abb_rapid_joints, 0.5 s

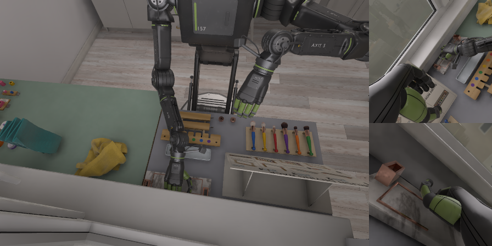R joints 37 -1 -36 48 -28 -29 57, 681 -55 -3, 43 2 -90, 90 4 43, 0, tips 63 87 72, 21 100 125, 4 99 125, -12 99 121, -29 99 105. L joints 88 57 -77 133 67 -76 54, 411 146 291, 0 0 -100, -92 39 0, 38, tips 15 -20 125, 21 -73 125, 4 -73 126, -12 -74 122, -27 -76 109. Torso joints 432. Base. Camera 819 71 871, -46 -17 -87, -20 98 -8
T_ROB_R: MoveAbsJ [37.1,-0.8,-36.2,48.0,-28.2,-29.1,56.9], vmax, fine, tool0;
T_ROB_R: g_MoveTo 0.0;
T_ROB_R: Set_thumb [63.1,86.8,72.4];
T_ROB_R: Set_index [21.1,99.8,124.7];
T_ROB_R: Set_middle [4.0,98.9,125.3];
T_ROB_R: Set_ring [-12.5,99.5,121.3];
T_ROB_R: Set_little [-28.5,98.7,105.1];
T_ROB_L: MoveAbsJ [88.0,57.1,-76.8,132.7,67.2,-76.5,54.0], vmax, fine, tool0;
T_ROB_L: g_MoveTo 37.9;
T_ROB_L: Set_thumb [15.1,-20.3,124.5];
T_ROB_L: Set_index [21.0,-72.8,125.4];
T_ROB_L: Set_middle [4.1,-73.5,125.6];
T_ROB_L: Set_ring [-12.4,-73.8,121.7];
T_ROB_L: Set_little [-27.3,-76.0,109.1];
Set_torso [431.7];
Set_base [0.0,0.0,0.0];

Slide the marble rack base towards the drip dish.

T_ROB_R: MoveAbsJ [30.9,2.0,-36.5,59.8,-27.2,-34.5,54.7], vmax, fine, tool0;
T_ROB_R: g_MoveTo 0.4;
T_ROB_R: Set_thumb [62.6,87.2,72.2];
T_ROB_R: Set_index [20.2,95.2,126.9];
T_ROB_R: Set_middle [4.1,93.0,125.2];
T_ROB_R: Set_ring [-12.6,91.4,122.8];
T_ROB_R: Set_little [-27.4,99.7,105.1];
T_ROB_L: MoveAbsJ [88.1,57.2,-76.7,133.1,67.4,-76.6,54.2], vmax, fine, tool0;
T_ROB_L: g_MoveTo 37.6;
T_ROB_L: Set_thumb [14.8,-20.0,125.0];
T_ROB_L: Set_index [20.9,-73.0,125.4];
T_ROB_L: Set_middle [4.1,-73.4,125.7];
T_ROB_L: Set_ring [-12.4,-74.2,121.7];
T_ROB_L: Set_little [-27.2,-75.8,109.1];
Set_base [0.3,0.0,0.0];
